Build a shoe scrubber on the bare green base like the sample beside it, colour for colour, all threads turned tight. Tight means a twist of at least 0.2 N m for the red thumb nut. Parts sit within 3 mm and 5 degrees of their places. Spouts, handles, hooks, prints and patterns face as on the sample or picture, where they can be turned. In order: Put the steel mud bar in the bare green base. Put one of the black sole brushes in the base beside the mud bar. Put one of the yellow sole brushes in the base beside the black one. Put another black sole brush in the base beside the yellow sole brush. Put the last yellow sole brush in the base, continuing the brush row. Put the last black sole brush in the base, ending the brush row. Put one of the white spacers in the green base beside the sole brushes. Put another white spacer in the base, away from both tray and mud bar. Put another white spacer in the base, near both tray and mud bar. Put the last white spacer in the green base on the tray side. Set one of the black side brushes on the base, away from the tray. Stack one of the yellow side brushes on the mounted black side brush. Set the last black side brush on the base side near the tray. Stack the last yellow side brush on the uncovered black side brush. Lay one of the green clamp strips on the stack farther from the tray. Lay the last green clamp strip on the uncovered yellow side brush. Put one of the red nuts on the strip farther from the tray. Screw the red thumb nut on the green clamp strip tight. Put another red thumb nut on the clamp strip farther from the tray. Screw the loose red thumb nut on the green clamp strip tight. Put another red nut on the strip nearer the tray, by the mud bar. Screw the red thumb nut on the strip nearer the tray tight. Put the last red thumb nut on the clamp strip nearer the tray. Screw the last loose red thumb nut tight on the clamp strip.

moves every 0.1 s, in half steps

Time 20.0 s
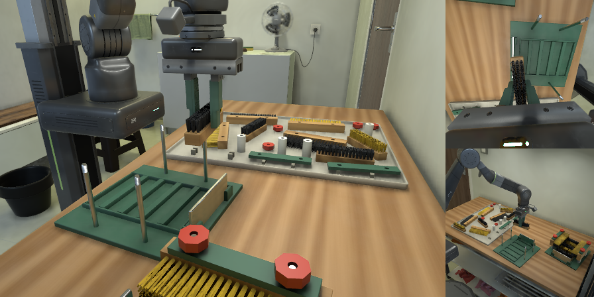C523 R488536366500600500404500529023e454424435

R464542463500520500500
R477568474498514499500
R483586481498510499500
R487584490499506502500
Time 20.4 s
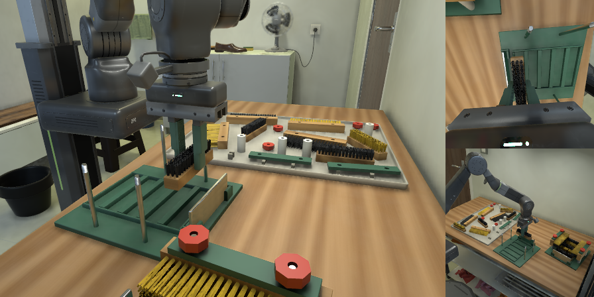C523 R483552360500600501408500538023e455432426

R493570497
R499546502498502499500
R499526502
R498512504
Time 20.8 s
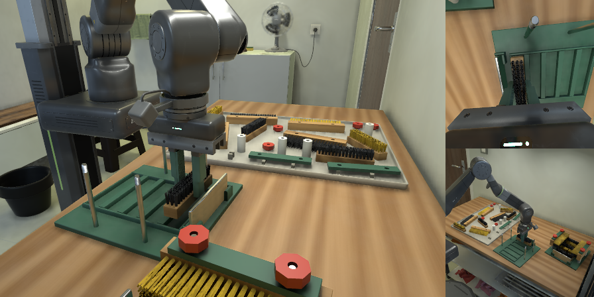C523 R482562360500600500408500539023e458438422

hold
hold
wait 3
R501496503
hold
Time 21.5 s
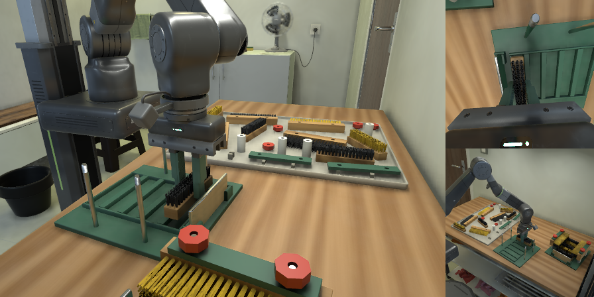C523 R482562360500600500408500539023e458438422

hold
hold
R498508504
R496516503
R497518501
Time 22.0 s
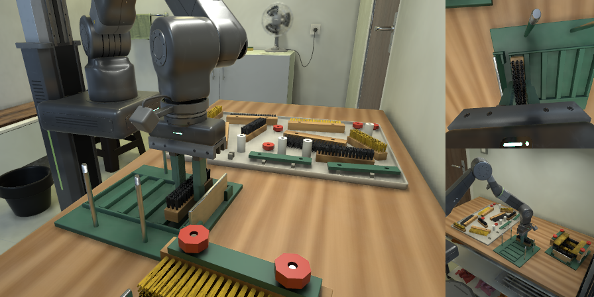C523 R482564360500600500408500539023e459439421

R497514501
R499512502
R499508502
R499504502
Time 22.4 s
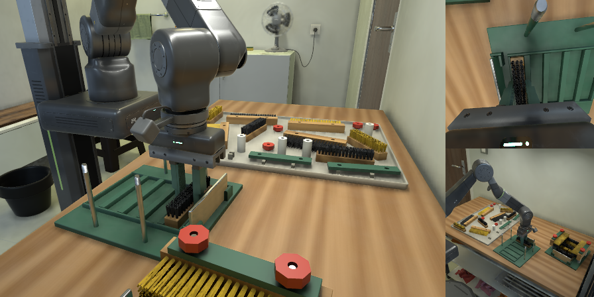C523 R482567360500600500408500539023e459441420

hold
hold
R498500504500498500510
R498500504500498500508
hold
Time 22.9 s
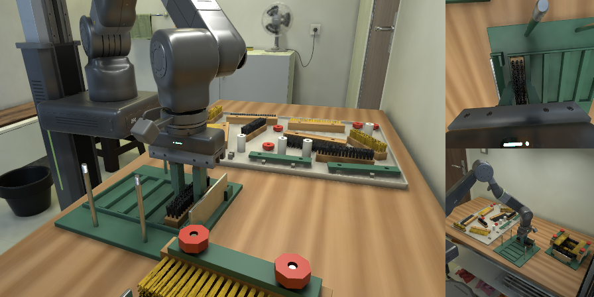C523 R482567360500600500408500539033e459441420

hold
R499498502
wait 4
R499486502
R499472502
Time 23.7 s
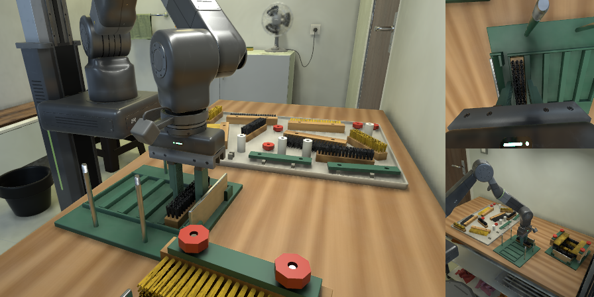C523 R482567360500600500408500539031e459440420

R499452502
R503440504
R515444514500498500500
R534460525500494500506
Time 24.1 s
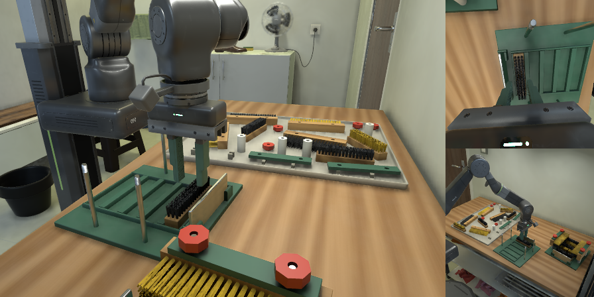C523 R484555361500600500407500538031e457434425

R558478541500490500500
R574492553500486500500
R583498557500484500500
R585500558500484500500
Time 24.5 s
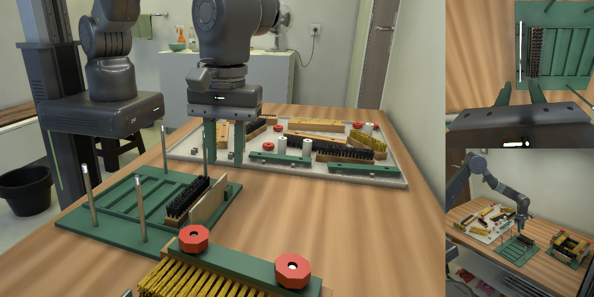C523 R499553371500600500404500529037e464433432

R587500559501484498500
R587500559501484498500
R584502560500484500500
R586502561500484500500
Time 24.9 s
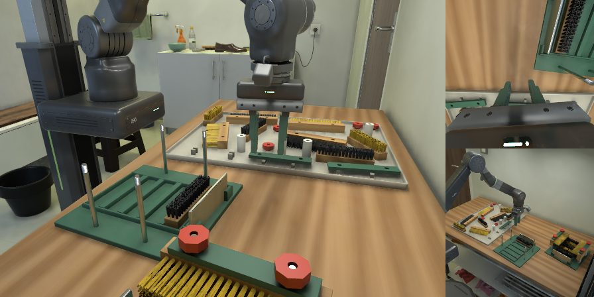C523 R519553384500600500401500517037e474435440

R587502559501484498500
R585502558499484497500
R585502558498484499500
R587500559500484500500
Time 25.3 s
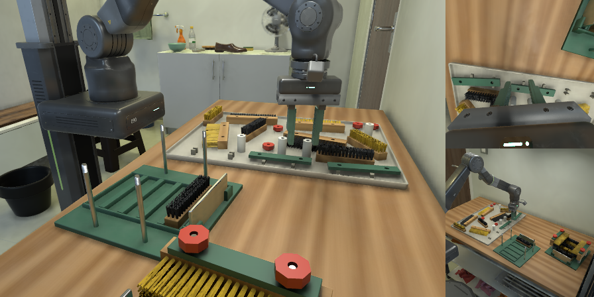C523 R538554397500600500400500504037e483440447

R587502559500482500500
R585502558501482498500
R584502560501484498500
R585502558500484500500
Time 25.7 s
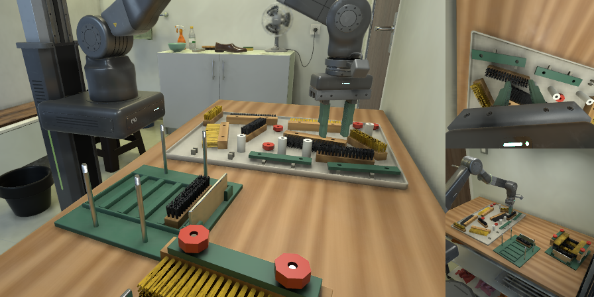C523 R558555410500600500400500491037e492447455

R585502558500484500500
R583504557501484498500
R575504551501486498500
R562504543501488498500
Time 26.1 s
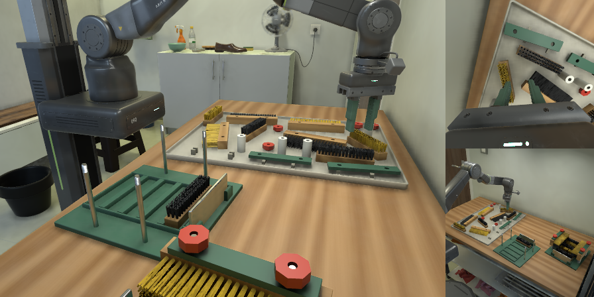C523 R576556422500600500402500479037e502458462

R540508528
R523510517498496499500
R508506506
hold
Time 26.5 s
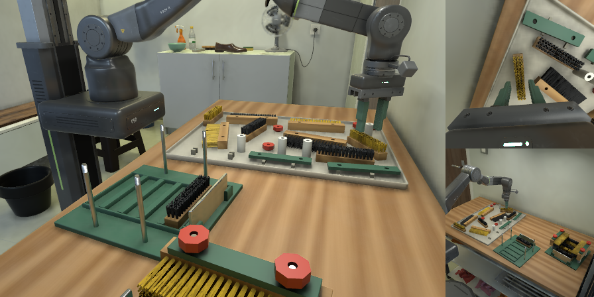C523 R583558426500600500403500475037e505464464

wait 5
R498498499
hold
hold
hold
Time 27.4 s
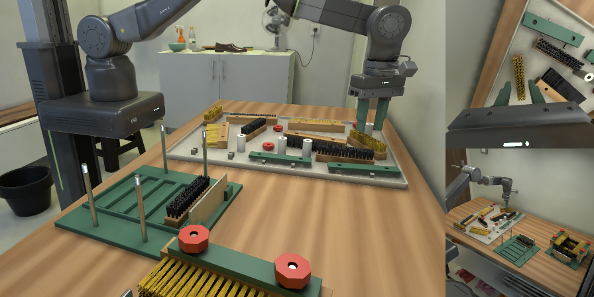C523 R583558426500600500403500476037e505464464

R498508499
R498520499
R498534499
R498540499
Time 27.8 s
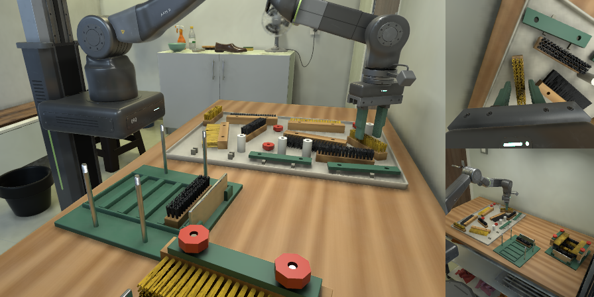C523 R582564426500600500403500476037e506467464

R498534499
R497522501
R497510501
hold
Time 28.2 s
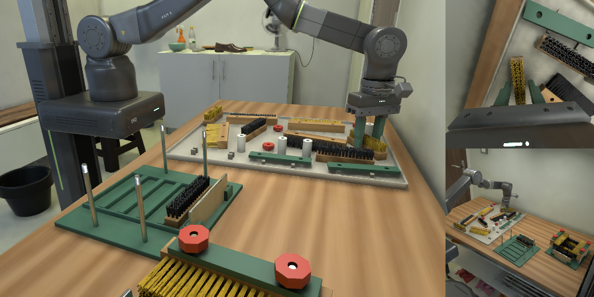C523 R582568426500600500403500476037e507470463

hold
R499498502500500500478
hold
hold
R498498499
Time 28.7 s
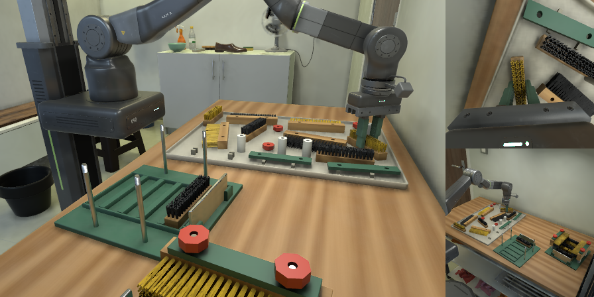C523 R583568426500600500403500476023e507470463

hold
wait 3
R497486501
R497472501
R495448497
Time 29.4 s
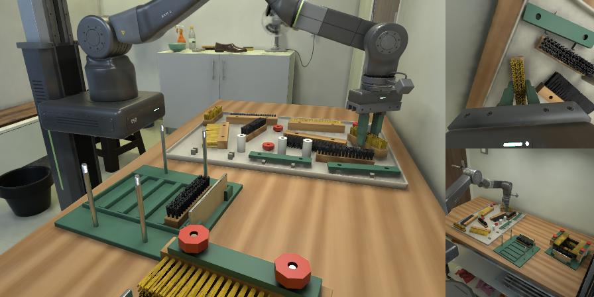C523 R582565426500600500403500476023e506468463

R486432493500502500500
R463436480500506500500
R440452467500510500500
R421466456502514501500
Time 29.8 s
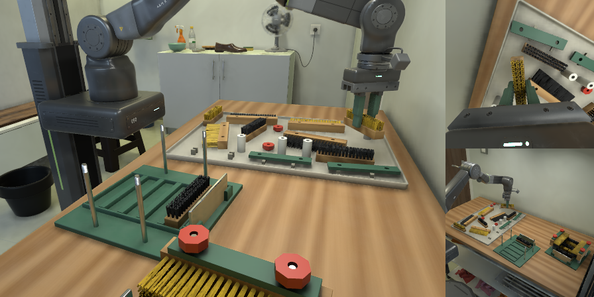C523 R575553421500600500402500480023e500456462

R409474450502516501500
R405480448500516500500
R405478448500516500500
R405478448500516500500
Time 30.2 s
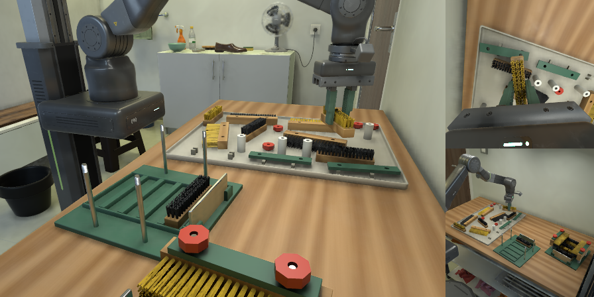C523 R555548410500600500400500492023e489442456

R405478448499516502500
R405478448499516502500
R405478448500516500500
R408478447500514500500
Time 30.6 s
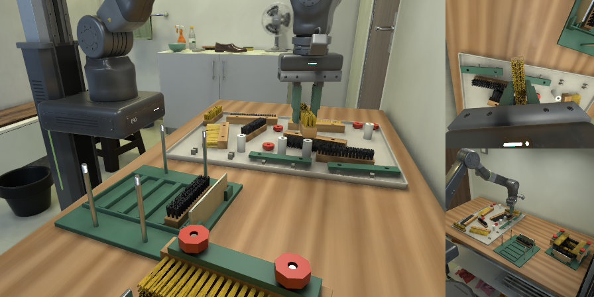C523 R534544398501600500400501504023e477432450

R407478449499514502500
R405480448499516502500
R405478448500516500500
R407478449500516500500
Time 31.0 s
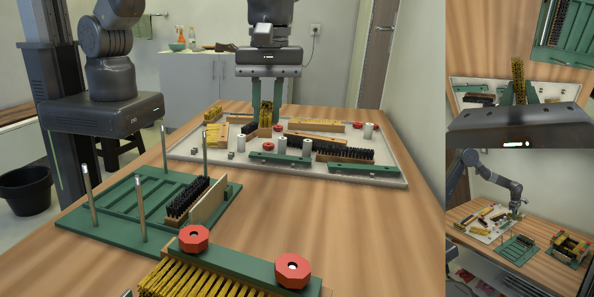C523 R513539387501600500401500516023e466426445

R407478449499516502500
R405480448499516502500
R405482448500516500500
R406488451500516500500
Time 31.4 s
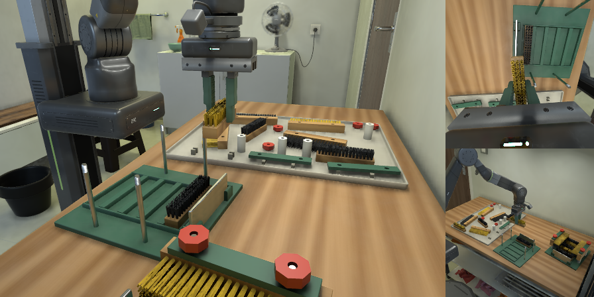C523 R492535375501600501404500528023e455422439

R411498453499514502500
R428516461499512502500
R447536472500510500500
R464564483
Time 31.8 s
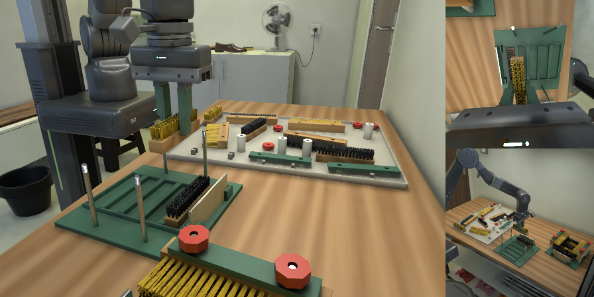C523 R476539366500600501407500537023e449423433

R478586490497504501500
R487588494
R494576499
R497552501
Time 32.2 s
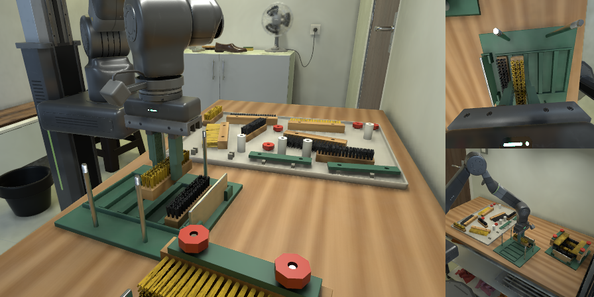C523 R473558364500600500408500539023e452432424

R499530502
R499512502
hold
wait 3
R500498504
